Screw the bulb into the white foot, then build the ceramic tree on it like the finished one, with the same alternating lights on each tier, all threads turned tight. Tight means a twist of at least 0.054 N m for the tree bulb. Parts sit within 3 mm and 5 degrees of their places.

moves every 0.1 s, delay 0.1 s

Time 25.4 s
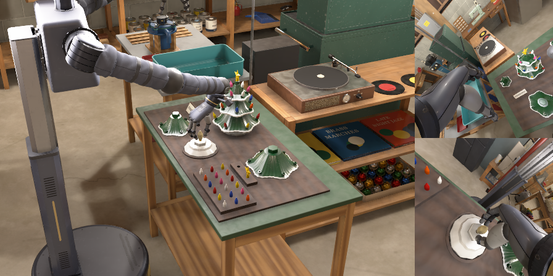C531 R490789735500600500411500454030t515524624i524569625m507570625r490540566l479539559e464710697 L462682816500600500407500464096t515512623i521394624m504394625r487393622l472396602e384674850

Rt500505500i500496500m500495500
Rt499505500
Rt499505500i500496500m500495500
Rt500504500i500496500m500495500
Rt500499500i500496500m500495500
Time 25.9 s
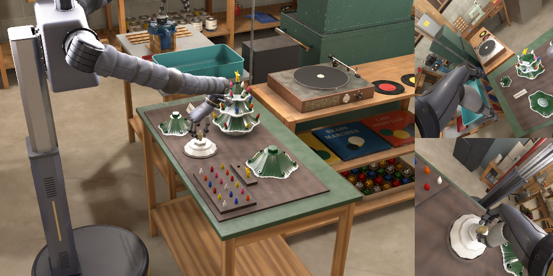C531 R490789735500600500411500455018t515530625i524564625m507563625r490540566l479539559e464710697 L462682816500600500407500464096t515512623i521394624m504394625r487393622l472396602e384674850

Rt500499500i500496500m499500500
Ri500496500
Ri500496500
Rt500503500i499500500m500499500
Rt500507498i499498499m500497499r500500499l500500499
Rr500500497l500500497
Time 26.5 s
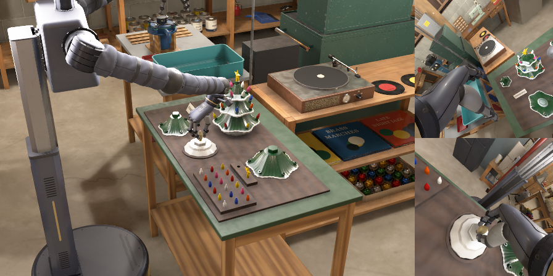C531 R490789735500600500411500455017t515529625i524561626m506562625r490540566l479539559e464710697 L462682816500600500407500464096t515512623i521394624m504394625r487393622l472396602e384674850

R500500500500501500500m500497499
R500500500500507500500t501506499i499497499r500500497
R500501500500516500500t501508499i499496499m500496499r500500497l501501498e505500491
R500501500500531500500t501508498l501501498
R500501500500545500500t501509498i500495499r500500497l501501498
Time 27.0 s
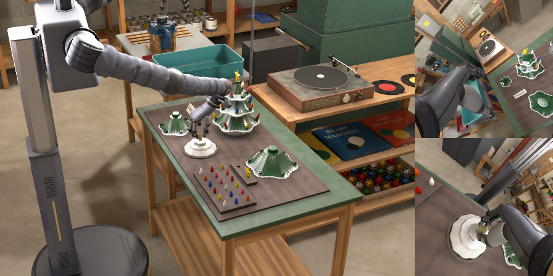C531 R490789735500600500404500471015t515531625i523560625m506562625r490540562l479540556e465710695 L462682816500600500407500464096t515512623i521394624m504394625r487393622l472396602e384674850

R500501500501552500500t500509497m500495498r500501497l500500498
R500501500501553500500t500510497i499494498m500494498l500500498e503512439
R500501499500553500500t500511497r500501497l500500498
R500501500500554500500l500501498
R500501500501554499500r500501498
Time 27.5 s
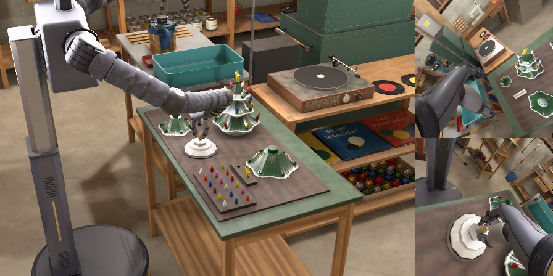C531 R490790735500600499421501562014t514532624i524560625m506561625r490541558l478541552e468715668 L462682816500600500407500464096t515512623i521394624m504394625r487393622l472396602e384675850

R501501499501553499500
R501501499501547500500e490500460
R501501499501541500500t502511497m500494497r500502499e490501471
R501501499500538500500
R500501500500537499500
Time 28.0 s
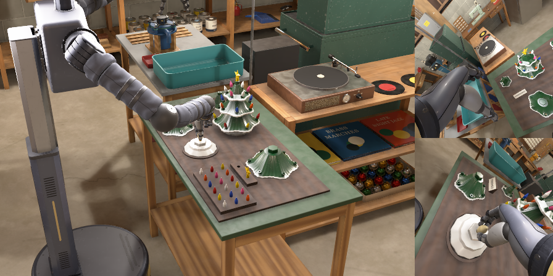C531 R489790735500600500498500600014t515532624i524560625m506562625r490543556l478541551e462718644 L462682816500600500407500464096t515512623i521394624m504394625r487393622l472396602e384675850

R500501500500536499500e482516491
R500500500500538500500
R500500500500543500500
R501500500500549500500
R501500500500552499500
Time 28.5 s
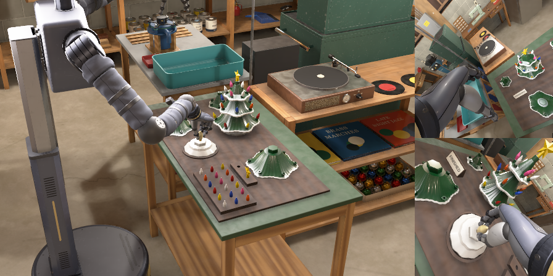C531 R489790736499600500566500575014t515532624i524560625m506562625r490543556l478541551e451728640 L462682816500600500407500464096t515512623i521394624m504394625r487393622l472396602e384674850

R501500499499554499500
R501500499499554500500e476526545
R501500500499554500500
R501500500499554499500e485513555
R500499500499551499500
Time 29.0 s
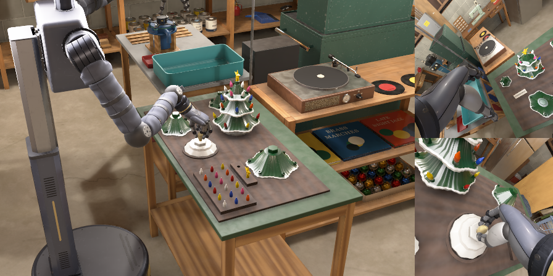C531 R490790735499600501599501484014t515531624i524560625m506561625r490543556l478541551e436744660 L462682816500600500407500464096t515512623i521394624m504394625r487393622l472396602e384674850

R500500500499538500500
R500500500499524500500t500509498i499496499m499495499
R499500500500512500500t501508498m500496499
Rt501507498i499497499
Ri499496499
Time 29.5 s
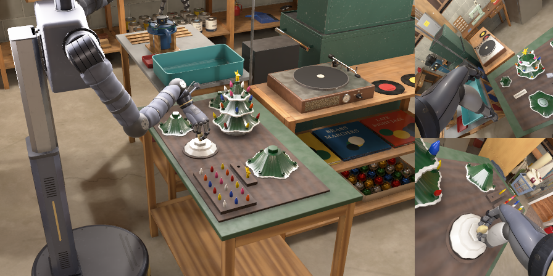C531 R490790736500600500578500437015t515531624i524560625m506562626r490543556l478541551e432745679 L462682816500600500407500464096t515512623i521394624m504394625r487393622l472396602e384674850

hold
Rt500505498i500497499m500497498
Rt500502500i500499500m500499500
Rt500499500i500501500m500501500
Rt500498500i500502500m500502500
Rt500497500i500503500m500503500
Rt500496500i500504500m500504500
Rt500495500i499507500m500506500r500498504l500499501
Rr500499503l501498505
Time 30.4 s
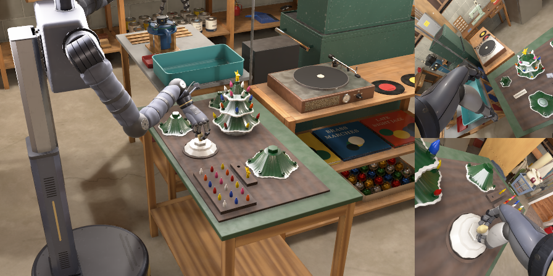C531 R489790736500600500578500437022t515528624i524564626m507565626r490543556l478541551e432745679 L462682816500600500407500464096t515512623i521394624m504394625r487393622l472396602e384675850

Ri500503500r500498507l500499504
Rr500499504l500499503
R500499500500499500500r500500504l500500502
R500499500500492500500r500500502
R501500499500483500500r500500502l501500502
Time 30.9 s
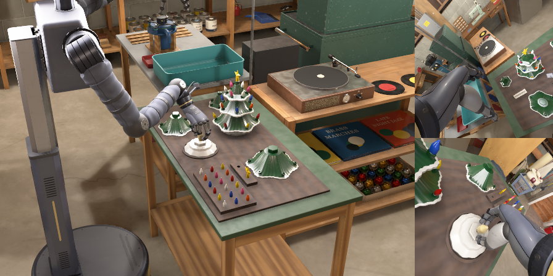C531 R489790736500600500578500438030t515524624i524569626m507570625r490541563l478539556e432745679 L462682816500600500407500464096t515512623i521394624m504394625r487393622l472396602e384675850

R501500499500467500500e508499463
R500500499500453500500r500500502l500500502
R499500499500447500500r500499501
R499500500500446500500r500499501e520482446
R500499500501445500500
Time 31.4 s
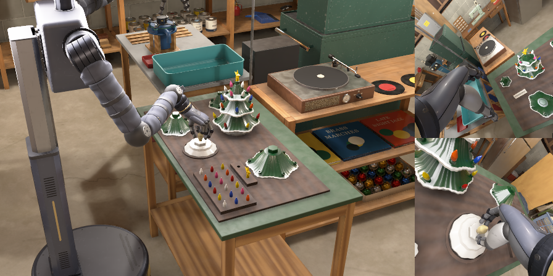C531 R490790735500600499600500500030t515524624i524569626m507570625r490541566l478539559e437744659 L462682816500600500407500464096t515512623i521394624m504394625r487393622l472396602e384674850

R501499500501446501500
R500499500501448501500
R500499500501449501500
R501499500501454500500
R502499500501460500500
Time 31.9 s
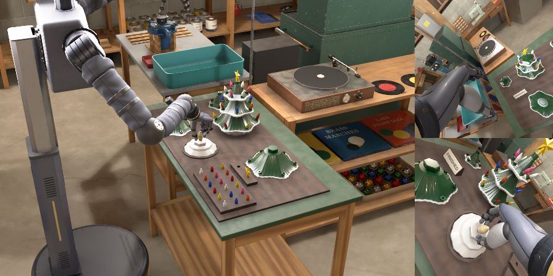C531 R489790735500600499555501584030t515524624i524569626m507570625r490540566l478540559e452728640 L462682816500600500407500464096t515512623i521394624m504394625r487393622l472396602e384674850

R501499500501462501500e526473507
R502499500501463501500
R502499500500464500500
R500499500500463500500
R501498501501458500500
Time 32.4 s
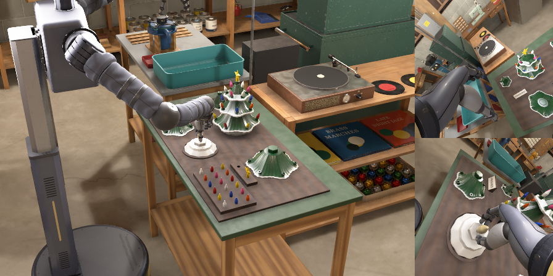C531 R490790735500600499486501599030t515524624i524569626m507570625r490540566l478540559e463717645 L462682816500600500407500464096t515512623i521394624m504394625r487393622l472396602e384674850

R500499501500452501500
R500499501500448500500
R500500501500446500500e510489559
R500500501500445500500
R501499500499445500500
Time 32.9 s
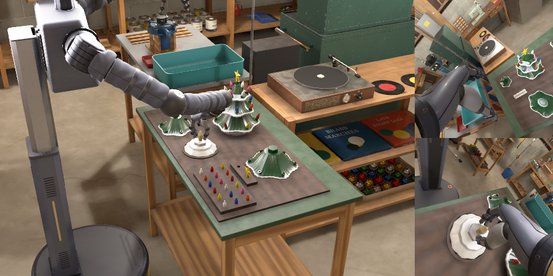C531 R490790735500600501409500542030t515524624i524569626m507570625r490540566l478540559e469713675 L462682816500600500407500464096t515512623i521394624m504394625r487393622l472396602e384674850

R500500499499445499500e495485561
R500500500499446499500
R501499500499458499500
R501499499499472499500
R502500498499486499500
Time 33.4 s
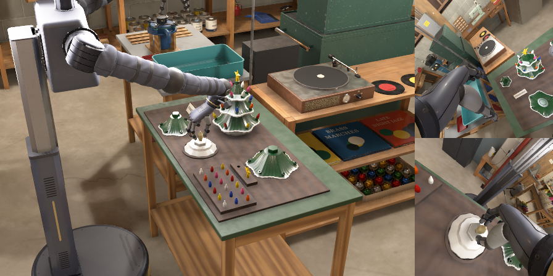C531 R489790736499600501409500459030t515524624i524569626m507570625r490540566l478540559e465709696 L462682816500600500407500464096t515512623i521394624m504394625r487393622l472396602e384674850

R501501499499495500500
hold
hold
R499500500t500502500i500497500m500497500
Rt500505500i500494500m500495500
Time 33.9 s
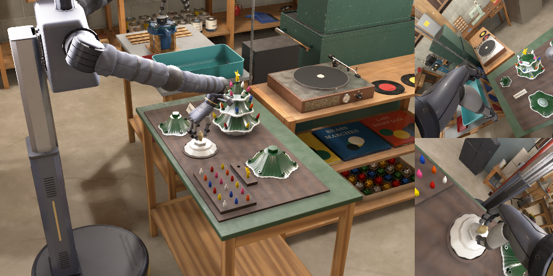C531 R490790735499600500415499448030t515524624i524569626m507570625r490540566l478540559e464708699 L462682816500600500407500464096t515512623i521394624m504394625r487393622l472396602e384674850

Rm500495500
Rt500504500i500494500m500494500
Rt500504500i500494500m500494500
Rt500504500i500494500m500494500
Rt500499500i499498500m500494500
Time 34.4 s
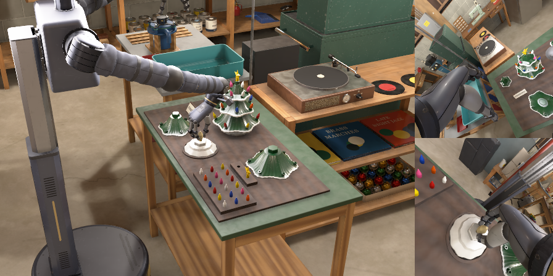C531 R490790735500600500415500448018t515529624i524561626m507562626r490540566l478540559e464708699 L462682816500600500407500464096t515512623i521394624m504394625r487393622l472396602e384674850

Rt500504499i499497499m500498499
Rt501509498i499495498m499497498r500500498l501500499
Rt501511497m499497497r500500497l501500497
Rt501508498
R500500500500506500500r500500497
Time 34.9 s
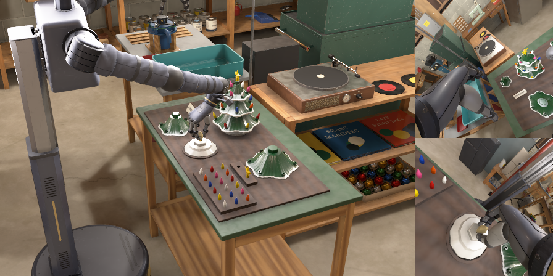C531 R490790735500600500415500448015t515530624i524560626m506560625r490540564l479540558e464708699 L462682816500600500407500464096t515512623i521394624m504394625r487393622l472396602e384674850

R500501500500515500500r500500497l500500498
R500501500500530499500l500500498
R500501500500544499500t500508498i498494498r500500497l500501498
R500501500501551500500t500510497m500496499l501501498e512508447
R500501499501553500500i498493498r500501497l500501498
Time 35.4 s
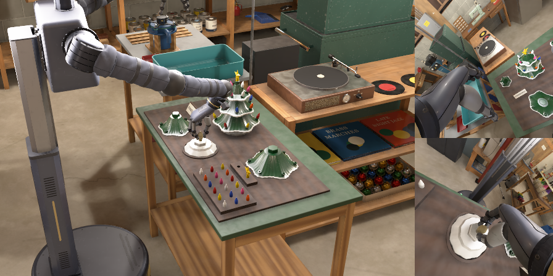C531 R490790735501600499401501488014t515531624i524560626m506560625r491540560l479540554e467710690 L462682816500600500407500464096t515512623i521394624m504394625r487393622l472396602e384674850

R500501500501553500500t501510497l500501498
R500501500501553500500r499501498e497509438
R500501500501554500500r499501499l500501498
R500501500501554500500
R500500499501548500500
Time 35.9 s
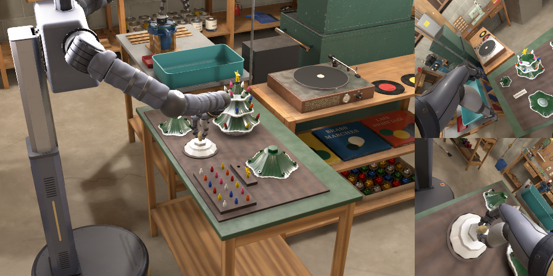C531 R490790735500600499436501577014t514531624i524560626m506560625r490541557l478542552e468715658 L462682816500600500407500464096t515512623i521394624m504394625r487393622l472396602e384675850

R500501499500541500500r500502499e494495469
R500501500500537500500
R500501500500535499500e491503482
R499500500500534500500
R499500500500534500500
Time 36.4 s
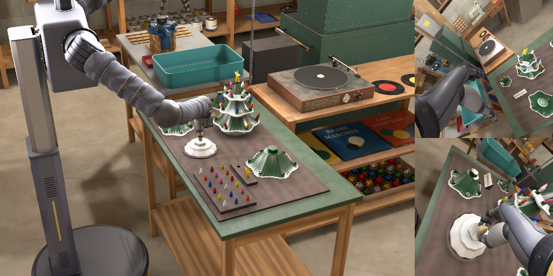C531 R490790735500600499509501600014t515531624i524560626m506560625r490543556l478542550e464715642 L462682816500600500407500464096t515512623i521394624m504394625r487393622l472396602e384674850

R499501500500537500500
R499500500500541500500
R500500500500545500500
R500500500500550499500
R500500500499553499500
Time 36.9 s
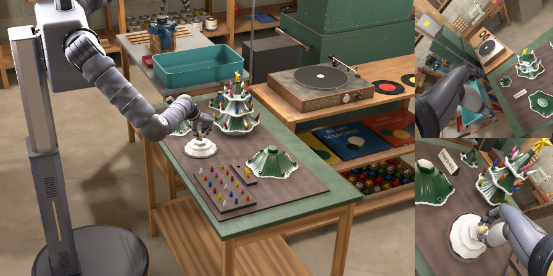C531 R490790735499600500573500569014t514531624i524560626m506560625r490543556l478542550e452728641 L462682816500600500407500464096t515512623i521394624m504394625r487393622l472396602e384674850

R500500500499554500500e478528543
R500500500499554500500
R500500500499554500500
R499500500499549501500e488510552
R499500500499535501500
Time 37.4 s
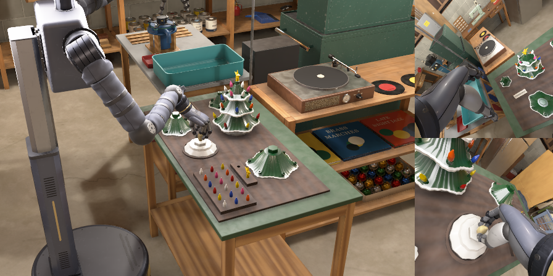C531 R490790735500600501597500476014t514530624i524559626m506560625r490543556l478542550e439742663 L462682816500600500407500464096t515512623i521394624m504394625r487393622l472396602e384674850

R499500501499521500500
R498500501499509500500
R499500500
hold
hold
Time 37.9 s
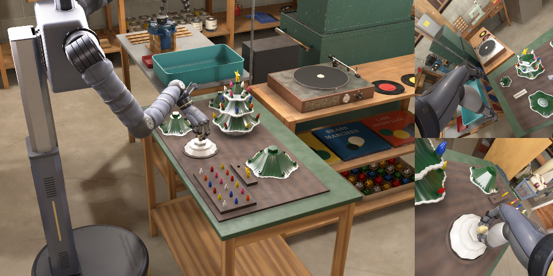C531 R490790735501600500582500443014t514530624i524559626m506560625r490543556l478542550e437743675 L462682816500600500407500464096t515512623i521394624m504394625r487393622l472396602e384674850

Rt502507499i499496499m500498499
Rt500501500i500499500m500499500
Rt500499500i500501500m500501500
Rt500497500i500502500m500502500
Rt500496500i500503500m500504500
Rt500494500i500508500m500508500r500499501l500499501
Rt501497500i500509499r500500503l501497503
Ri500506499r500499504l500499504
